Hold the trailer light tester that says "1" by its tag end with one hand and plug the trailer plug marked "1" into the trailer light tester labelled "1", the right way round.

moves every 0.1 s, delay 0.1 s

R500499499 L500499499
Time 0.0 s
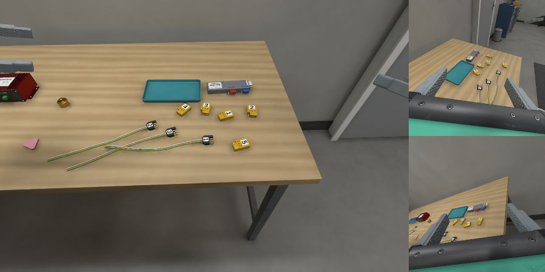C550 R596570346454519587586534538110e630634243 L411564362585532542540510409110e357603266

R500497499 L500496499
R501490499e500491501 L500490499e500491501
R501482499e499483500 L501482498e500483500
R501475498e501477501 L501475498e500477501
R500474498e503476503 L500473498e500476503
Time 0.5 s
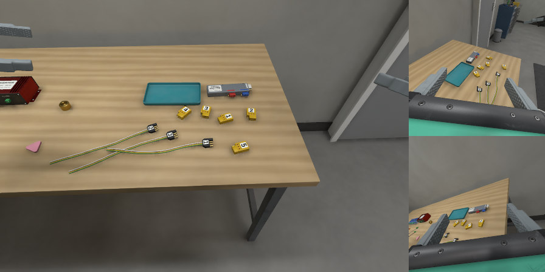C550 R596569346454519587586534538110e630635243 L411563362585532542540510409110e357604267

R500476499e502477502 L500475499e500478502
R500477500e501478501 L500477499e500478501
R500479499e500479500 L501479499e500479501
R501480498e499481499 L501481499e501481500
R501486498e495484496 L501486499e502484499
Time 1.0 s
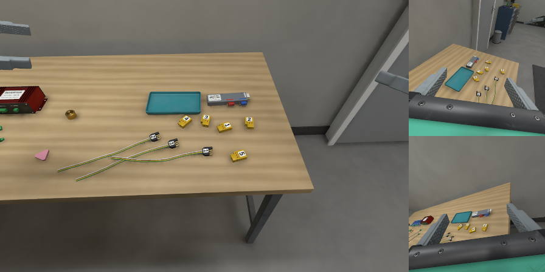C550 R596568346454519587586534538110e631634244 L411562362585532542540510409110e356603267

R500494499
hold
L500499499
hold
hold
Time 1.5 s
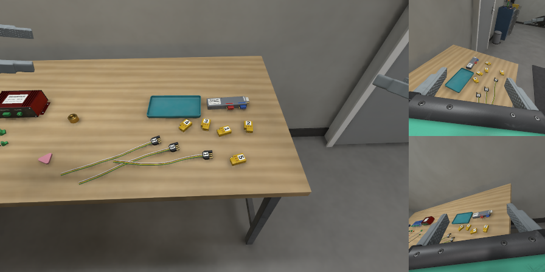C550 R596570346454519587586534538110e629634243 L411564362585532541540510409110e357604266

R496503502497502501496 L507504498500501502496
R490509506493505502493 L514512497499501503493
R484515511489507502500 L522520497498502505500
R480518514486509503497 L528524497497503506497
R478520516484510504500 L531526497497503507500
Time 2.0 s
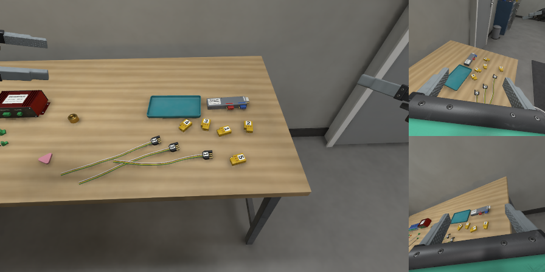C550 R591575350460528587588540527100e631633246 L418570362584537539538510408100e357604266

R478521515484511504496 L532527496497503507496
R477521514484511503500 L532528495497503507500
R477521514483510503497 L531528495497503506497
R477521514483510504500 L530527496497503506500
R477522514484510504496 L530527497497503507496
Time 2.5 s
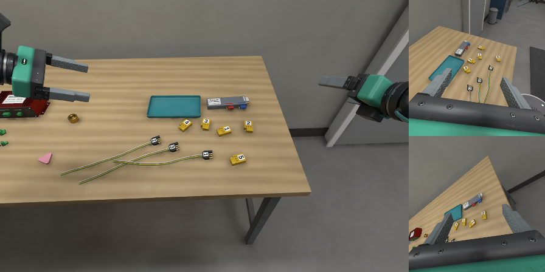C550 R579587359474552581587549496093e630629263 L435586360581550532531509405093e359606269

R476522513484510504500 L531527496498503507500
R476522513484510504497e482494537 L530527496498503507497e513511514
R476521513484510503500e492486535 L530527496497503506500
R476522513484510503496e497480533 L531527496497503506496
R476522513484510504500e496479530 L530527496497503506500
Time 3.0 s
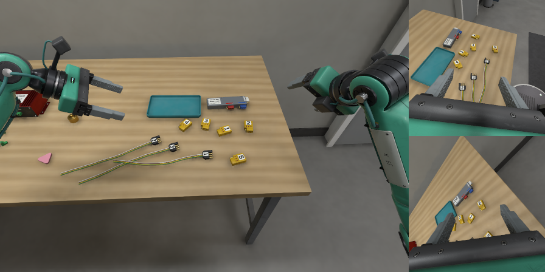C550 R566599367484573567580549465082e622626282 L451600359576561524525507403082e365610275

R476522512484510504497e494480529 L530527496497503507497
R476522512484510504500e492481529 L530527497497502507500
R475523512484510504496e490482528 L530528497498502506496
R476523512484510504500e488482527 L529527497498502506500
R475524511484510504497e486482526 L529528496498503506497
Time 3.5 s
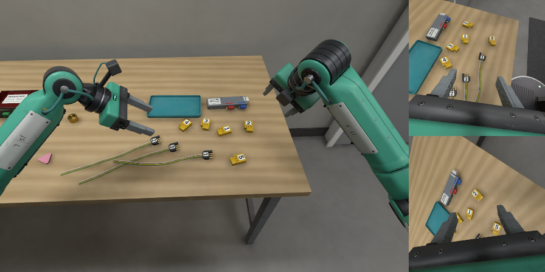C551 R553612374490589544567539437075e618615298 L467616358569570517519505402075e374616283

R474524511484510504500e485483525 L529528497498503505500
R475525512484510504496e482485523 L529527497498502505496
R474526512484510504500e477489522 L529528497498502505500
R473527511484511504497e475491520 L529528498498502505497
R473530511484511504500e470497518 L529529498498502505500
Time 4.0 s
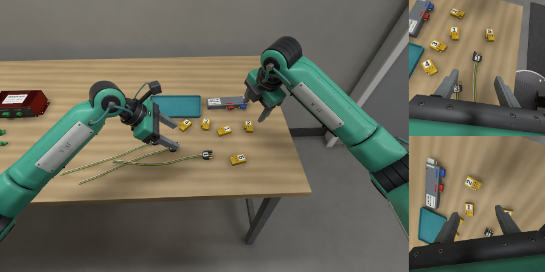C551 R539626381489598517551520416065e609607310 L483632357563577511514502401065e385621289

R474531511485510504496 L527528498498502505496
R475533508487508504500 L524526498
R479531506490507503497 L520521499499501502497
R486526503494505501500 L515516499
R492519500498502501500 L510511499500500501500
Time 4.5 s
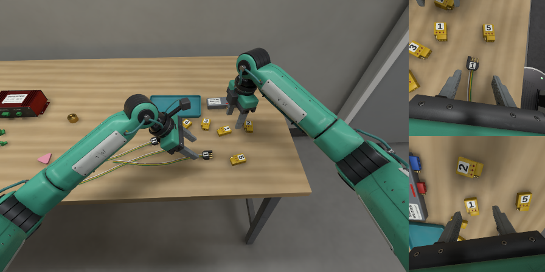C551 R526643385484599495536501407058e593608317 L495645356558581506511500401058e396626293

R497510499 L505506499
R499502499500500500500
hold
hold
hold
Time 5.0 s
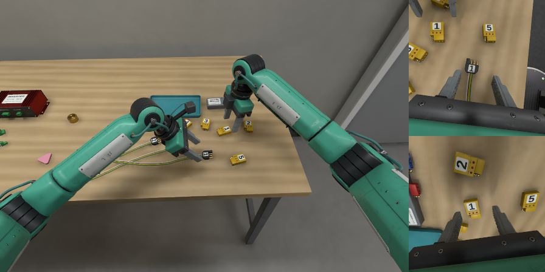C551 R525647386484599494535500406058e590610317 L497648356557582507512500401058e398627294

hold
R501498499
R501498498 L500498499
hold
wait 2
R498503503500500501500 L503504503
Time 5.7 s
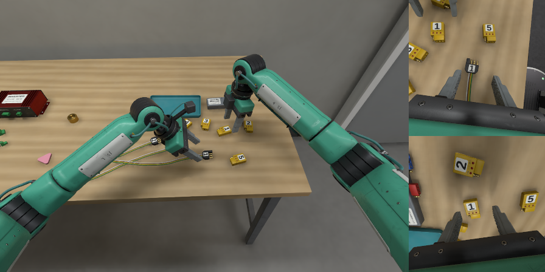C551 R525647385484599494535500406058e590610317 L497648356557582507512500401058e398627294

R496509507500501501488 L506510507500501501488
R496514507 L509515507
R497517504500500501500 L511516506
R497516500 L510515503
R497513498 L509512500
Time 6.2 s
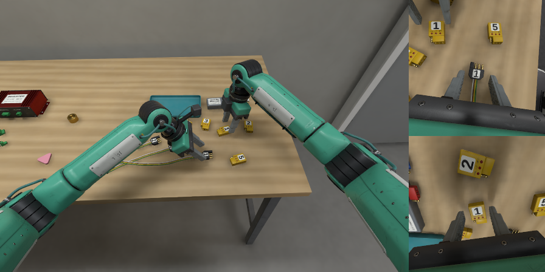C551 R523654388482598493534500406046e587611317 L502655360557582506510500401046e403629295

R498508498 L506508499
R499505498 L504504500
R500503499 L502502500
hold
R500500499 L501500499
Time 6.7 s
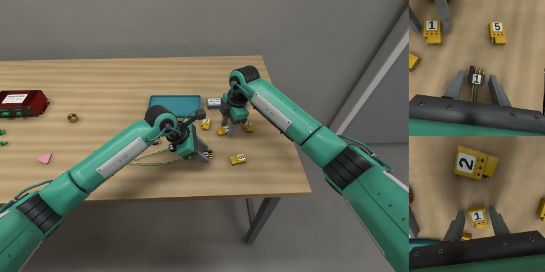C551 R522657388482598494534500406046e586612316 L503658360557582506511500401046e405630295

R500499498500500500460 L501499499500500500460
R500499498500500500460 L500499499500500500460
R500499499500500500462 L500499499500500500460
L500499499500500500490
L500499499500500500490
L500499499500500500490
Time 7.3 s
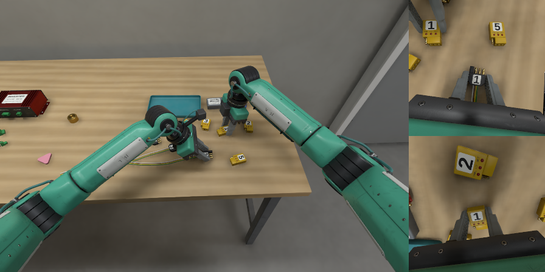C551 R522657388483598493534500406031e586612316 L504658360557582506511500401031e405630295

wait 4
R500497499 L500495500
R500495499 L500490502
R501491499 L499485508501497500500
R501489499 L499482515501493500500
R500485498 L499482525501489500500e510496510
R500484497500500499500 L499485533501487500500e514495512
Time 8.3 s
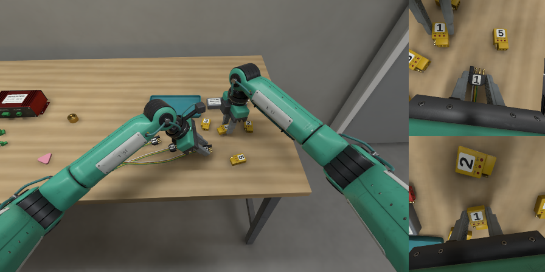C551 R522654388482598494534500406031e587611317 L503653364556582509515500401031e405628298

R501485496 L501491533501488500500e515495513
R501488495 L504495526501490500500e515496511
R500493495499499499500 L506498516501493501500
R499497496 L507498509
L504500503500499500500
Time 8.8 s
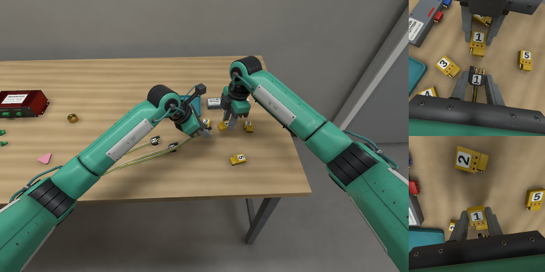C551 R522648386484598493535499406031e588610317 L504649378553582520534501406031e412626303

hold
L500499499
hold
hold
L503499500
L505499502501500499500
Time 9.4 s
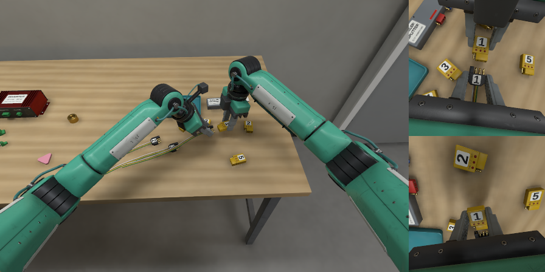C551 R522649386484598493535499406031e588610317 L505649379553582521535501406031e413626304

L507499502
L507499502
L507498502
L506498501500500499500
L507498501
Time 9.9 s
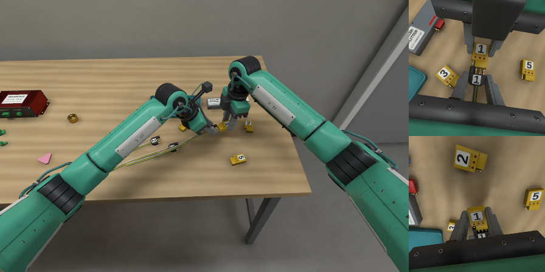C551 R522649386484598493535499406031e588610317 L509649381554582521535502406031e416626305

L509498501500501499500
L510498502
L511498501501501498500
L509498501
L508498500
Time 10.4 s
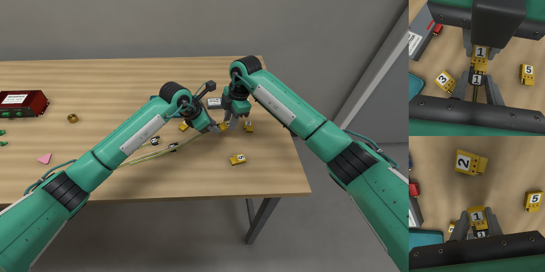C551 R523649386486599493535498406031e588609317 L512649382554582520534501406031e418625306

hold
hold
L502498498
L498498498501500499500
L497498498
L497499498500499500510
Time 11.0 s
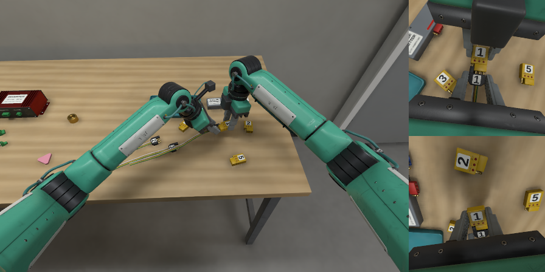C551 R523648386485599493535499406031e588609317 L511649382554582521534501406031e418625306

L499499498500499500508
hold
hold
L498500499
L490502496
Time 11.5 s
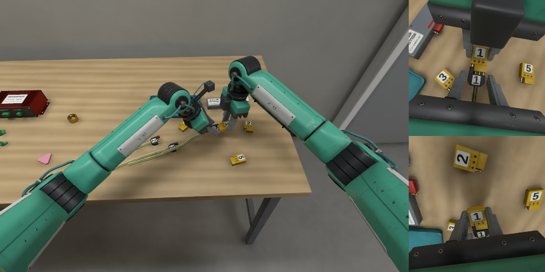C551 R522649386484598493535498406031e588610317 L511649381554582521534501406039e417625306

L483504493
L484504493
L490502496
L496501498
hold
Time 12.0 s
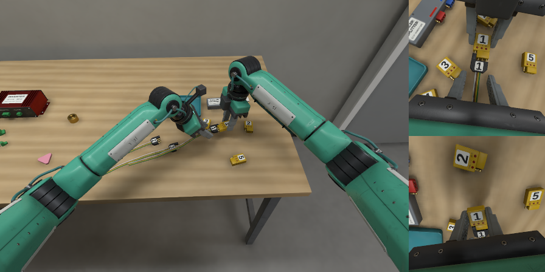C551 R522649386484598493535499406031e588610317 L504651379554581521534501406039e412626303

hold
L500499498500500500471
hold
hold
hold
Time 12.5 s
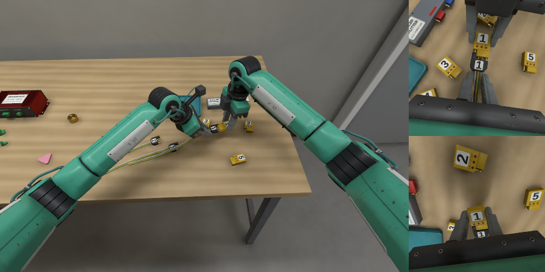C551 R522649386484598493535498406031e588610317 L504651379554582521534501406010e411626302

L502499500
L506498501500501499500
L511498502
L514498503501501498500
L516498503
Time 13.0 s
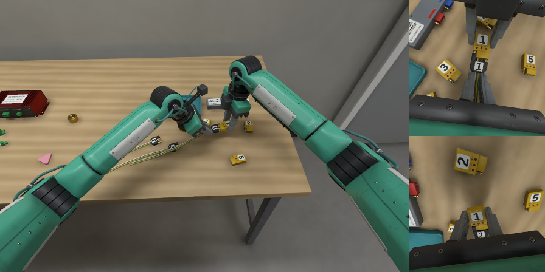C551 R523649386486599493535498406031e588609317 L506651380554581520534501406010e413626303

L516498502501501497500
L516497502
L515497501
L512497501
hold
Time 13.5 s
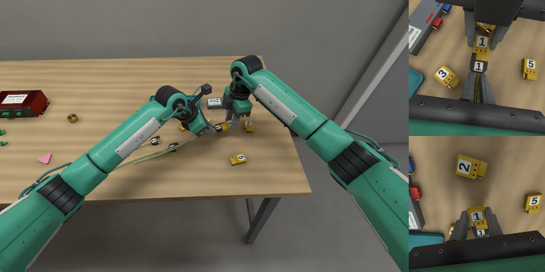C551 R525648387487599493534498406031e588609317 L509652381555581520533501406010e415626305

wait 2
L503497498501500498500e504504498
L497497497501499499500
L494498497
L495499497500499500529
L498499498
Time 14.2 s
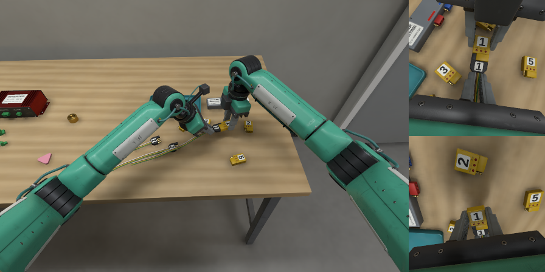C551 R523648386485599493535498406031e588609317 L507651380554581521534501406010e414627303

L500499499
hold
L501499499
L507497501
L513494504
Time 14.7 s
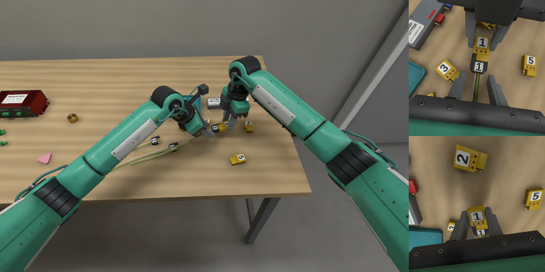C551 R522648386484598493535499406031e588610317 L507651380554582521535501406039e414626304

L513494504
L508496502
L504498500
hold
hold
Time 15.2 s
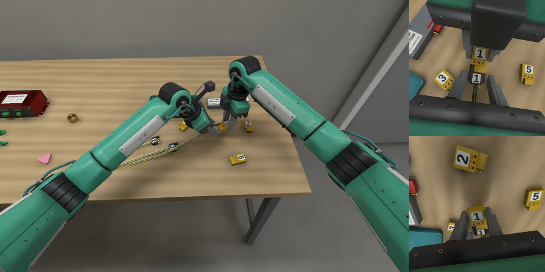C551 R522648386484598493535499406031e588610317 L511649382554582521535501406039e418625306

L499499499501500500461
hold
L500499499
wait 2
L498499498
L496499497
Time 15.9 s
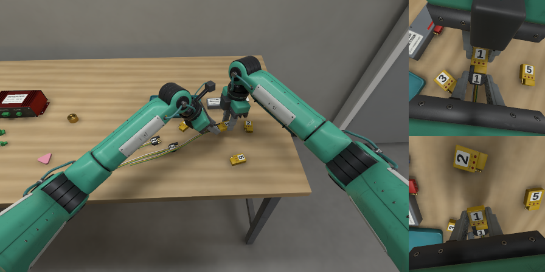C551 R522648386484598493535499406031e588610317 L511649382554581521535502406031e418625306

L496499497
L497499498
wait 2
L500499499
L502499500499500501517
L502499500
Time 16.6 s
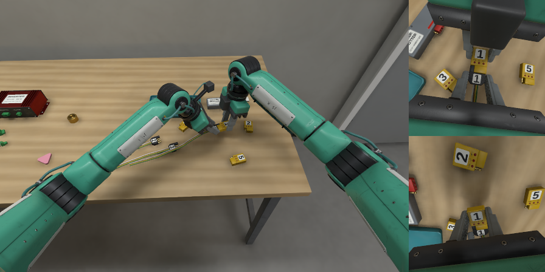C551 R522648386484598492535499406031e588610317 L511649382554581522535502406031e417626305

L501499499500500500500
hold
L499498499
R500503499 L497492498
R500508499 L493485496
